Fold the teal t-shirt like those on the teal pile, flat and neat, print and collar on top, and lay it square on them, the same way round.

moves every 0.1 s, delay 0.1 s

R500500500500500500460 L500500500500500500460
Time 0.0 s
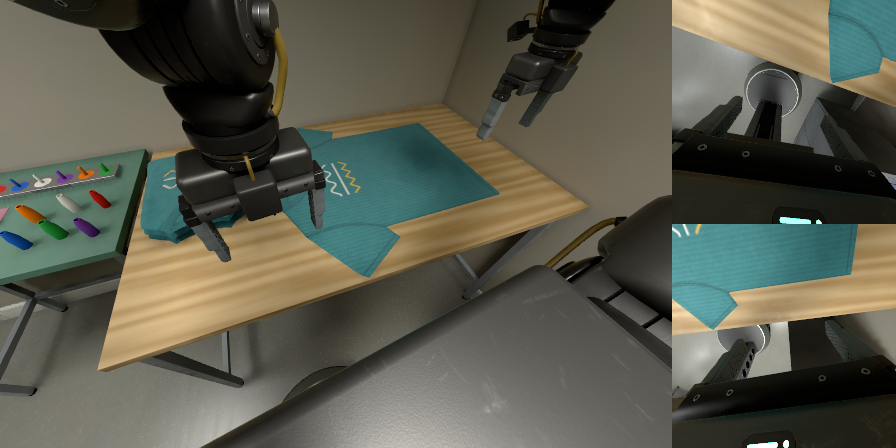C551 R584562367500600500591500542110e610485309 L479562299500600500591500543110e420484277 E475551

R500500500500500500460 L499500500500499500460
R500500501500499500460 L499500501500499500460e500497497
R499500502500497500460 L497501503500497500460e500495495
R498501503500494500460 L495501505500495500461e499495494
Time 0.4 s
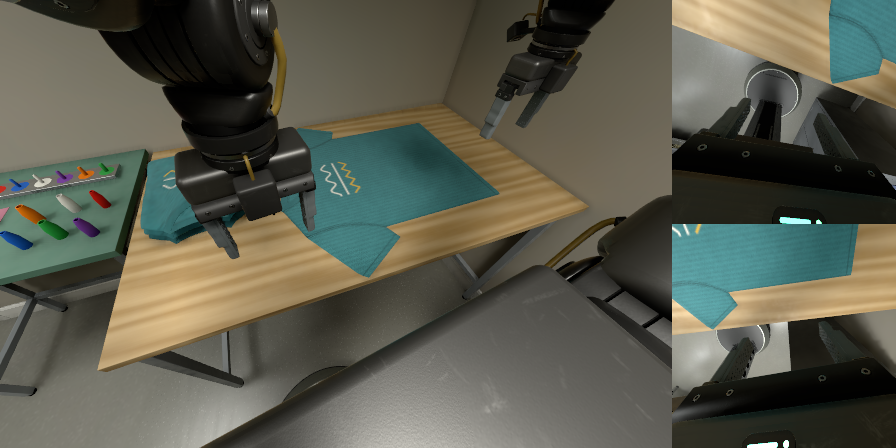C551 R584562367500600500590500543086e610486310 L478562300500600500590500544082e420484277 E475551

R498502505500491500471 L492502507500492500500e496498497
R497503507500489500500 L489502510500489500500
R496503508500487500500 L487503512500486500500
R496504509500485500500 L485504514500484500500
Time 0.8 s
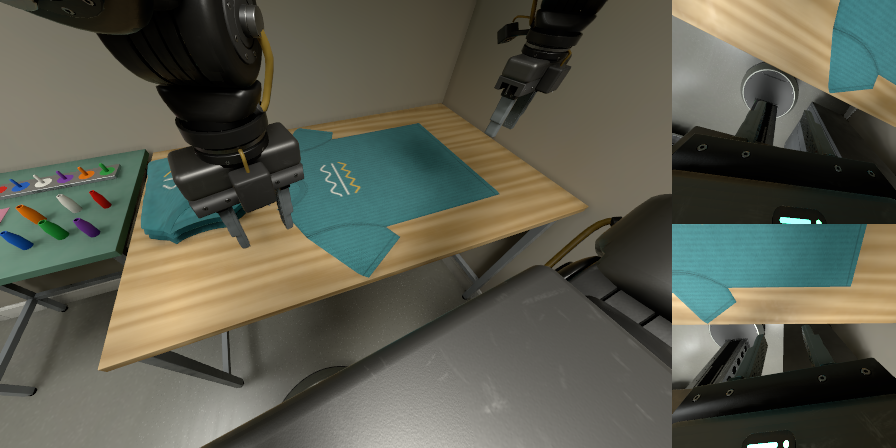C551 R583564370500600500582500557050e607485312 L474564304500600500582500557050e418483276 E475551

R496504510500483500500 L484504515500483500500
R496504511500483500500 L484504514500483500500
R496504511500483500500 L484505514500483500500e493503500
R496504511501483500500 L484504515501483500500e496499497
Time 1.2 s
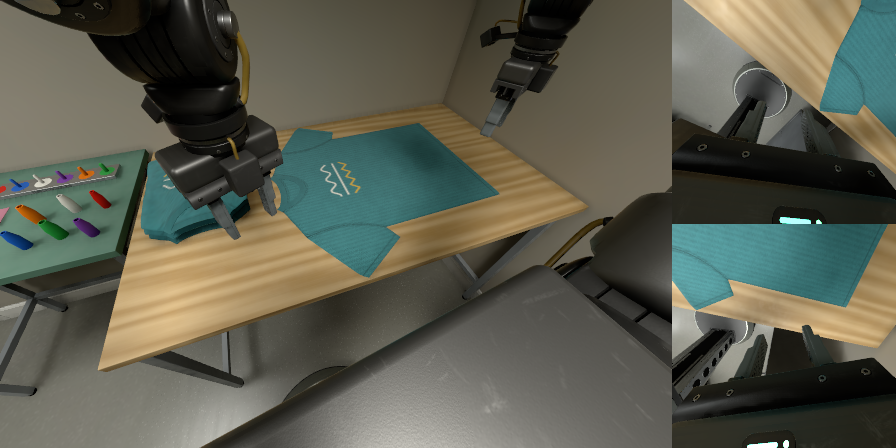C551 R582565374500600499568500573050e605485315 L468565309500600499568500574050e415485277 E475551

R496504510501483500500 L484504515501483500500e497499497
R496503510500483500500 L484504515500483500500
R496504510500483500500e496505511 L484504515500483500500
R496504511500483500500e498507511 L483504516500483500500
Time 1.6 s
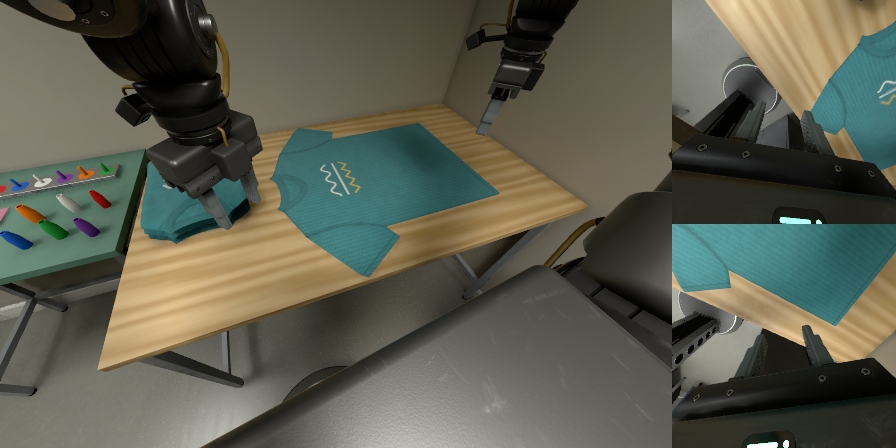C551 R580567379500600500545500589050e601485319 L461567317500600500544500590050e412486277 E475551

R497505511500483500500 L484504516500483500500
R496504510500483500500 L485504515500483501500e497504502
R496504510500482500500e496505510 L484504514501483501500e500499500
R496504510500483500500e498507511 L484504514501483500500e500499499
